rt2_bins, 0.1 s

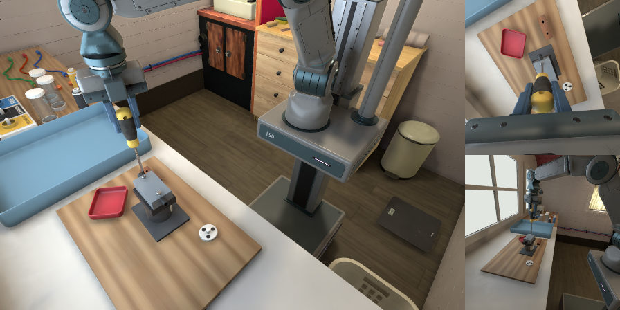R 612 -142 296, 1 0 -100, -93 36 -1, 29. Camera 793 328 616, -54 -50 -67, -68 74 0

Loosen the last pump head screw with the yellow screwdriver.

0 128 128 128 128 128 86 209
